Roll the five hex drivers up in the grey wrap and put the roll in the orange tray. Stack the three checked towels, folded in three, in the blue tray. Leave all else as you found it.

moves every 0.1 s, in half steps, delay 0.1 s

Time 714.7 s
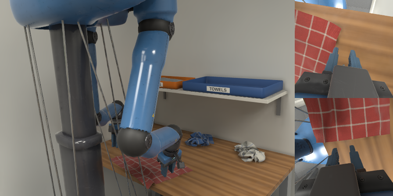C511 R518636515490592538582486555030e491560423 L451638602492597478431511572029e434574539

R507496505498490498500 L505494495501528496500
R509494504497488497500 L509492494501534496500
R510494506495486495500 L511490494503534495500
R510494508495486497503 L510492492503534493500
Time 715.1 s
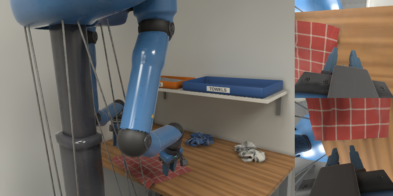C511 R520636516489593535577485562030e490561426 L452637601490598481449511585032e433574537

R510496508495486497500 L512492491503536493500
R512496508495486497500 L512492489503536493500
R510496508497486497500 L512494489503534495500
R510496510497486497500 L514494489503534495500
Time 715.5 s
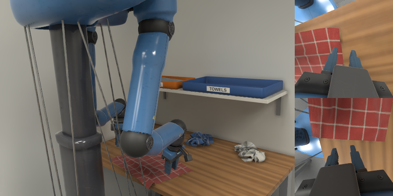C511 R523634518488594531569486571033e492564431 L455635599491599487478511597032e431573532

R510496508495486495500 L516494488503536493500
R512496510495486495500 L516496488501534494503
R510498510495486497500 L515498486501534496500
R510500510495486497503 L515498486503536495500
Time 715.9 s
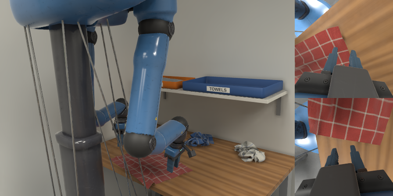C511 R525634520488596527561486578033e494566434 L458634596492599490502510599032e429573530

R511500512497486497500 L517500484501536494500
R511498514499486494500 L517500484499534494500
R510498516499486494500 L516500480499534496500
R508500519497484495500 L518500478499536496500
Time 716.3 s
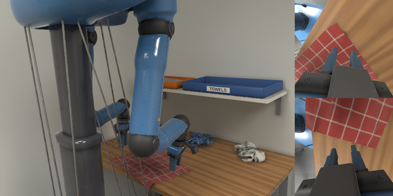C511 R527634523488597523550486585036e497569439 L462634592493600493533509594035e426572527

R507500523497484495500 L519500475499536496500
R506500525497484495500 L521498473499534496500
R506500525497484495500 L520500471499534496503
R504500526499484494503 L520500471499536496500
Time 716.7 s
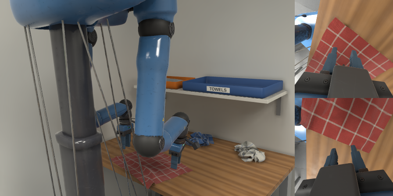C511 R529634528490598519540486591036e501570444 L466634587494600494555508583035e423572526

R504498526499486494500 L518500471499536496500
R504498528497486495500 L518500469499536496500
R502500528497484495500 L520500469499536496500
R502500528499484494500 L520500469499534496500
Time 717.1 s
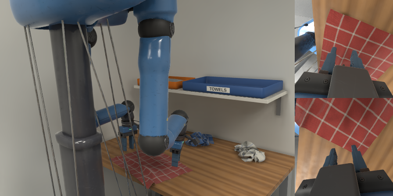C511 R530634534492598516528487595039e505572449 L470634580495600496576507565038e419571525

R502500528499484496500 L518500469499534496500
R502500526497484497500 L518500469499536496503
R502500526497484495500 L518500469500536498500
R502500526497484495503 L518500471500536498500
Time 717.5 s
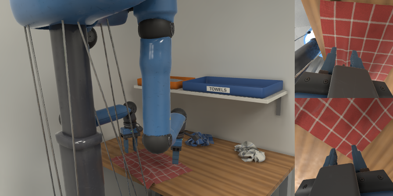C511 R530634541494599513514488598039e508574457 L475634572496600497592505538040e413570526

R502502526495482497500 L516502472500536498500
R500502529495482497500 L516502470500534498500
R500504529497482497500 L517504468500534498500
R500506529497482497500 L517506468500536498500
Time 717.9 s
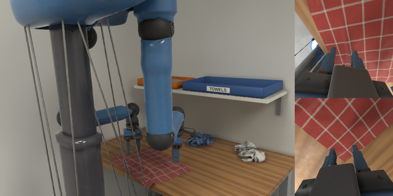C511 R530635547495599509500491600042e511574465 L479634566497600498599503512041e410570529

R498506529495484497500 L515506468500536498500
R498506529495484497500 L515506468500536498500
R498506529497482497500 L514508468500536498500
R498508527497482497500 L514510468500536498503
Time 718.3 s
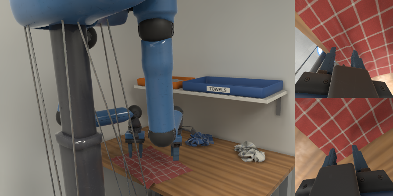C511 R530636553496600506488494599042e513574471 L482636559497600499599502487041e409570532

R498508527497482497500 L514510468500534498500
R499510525497482497500 L514508470499534496500
R499510523495482497500 L512510473499536496500
R498510521495482497500 L510512471500536498500
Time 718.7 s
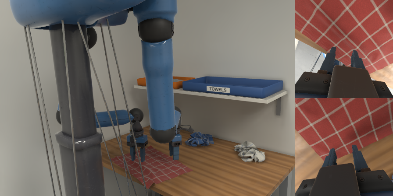C511 R530638559499600503474497597042e514573478 L485638552499600500592501461044e408570536

R498512519498484498500 L509512474500536498500
R498514517500484498500 L507514476500536500500
R500516516500484498500 L507518476500534500500
R499522515500484500500 L505522476500534500500
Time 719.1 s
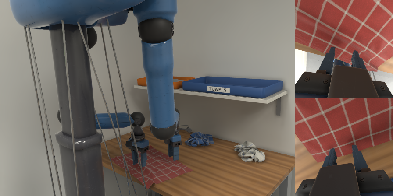C511 R530641563500600500461500592042e515572484 L487641547500600500577500436044e408570540

R499526515500484500500 L503524477500536500500
R499528513500484500500 L504526479500536498500
R498522509500486500500 L502524483500528498500
R497516507500490500500 L502516489500518500500
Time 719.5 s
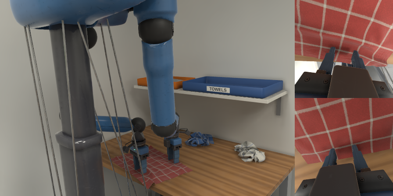C511 R530647566500600500451500587042e516571488 L487647542500600500558500418044e409570542

L501508494498510500500
R500502500
L500500500500500500500
hold
hold
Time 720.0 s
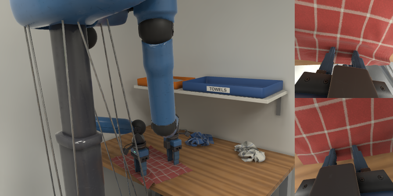C511 R529649566500600500448500585042e516571490 L488649541500600500552500415044e410571543

R500502500 L500502500
L500504500
R500502500 L500504500
R500502500500500500496 L500504500500500500494
hold
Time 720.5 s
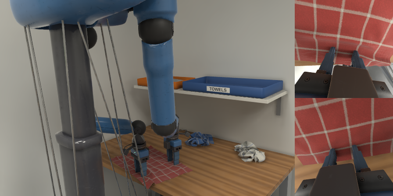C511 R529649566500600500448500585042e516571490 L488649541500600500552500415044e410571543

R500502500 L498504500500500500493
hold
hold
R500504498
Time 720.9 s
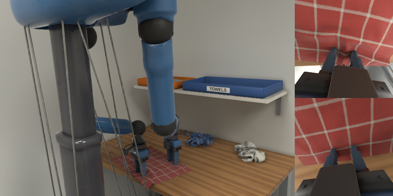C511 R529649567500600500448500585038e516571490 L488649541500600500552500415037e410571543

R500504498500500500493 L498506500500500500494
hold
L498504500
hold
R500502500500500502494 L498504500500500502494
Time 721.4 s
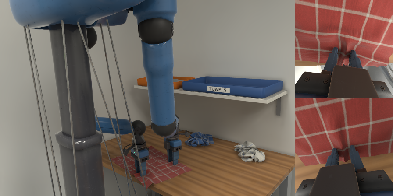C511 R529649566500600500448500585031e516571490 L488649541500600500552500415032e410571543

hold
hold
R500504498
R500504498500500500494 L498506500500500500494
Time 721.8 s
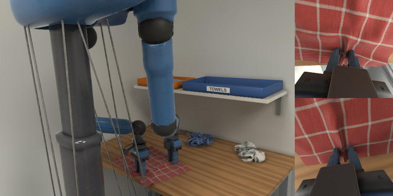C511 R529649567500600501448499585025e516571490 L488649541500600500552500415026e410571543

R502502498
L498504500
R500502500
R500504500498500500494 L498504500500500500494
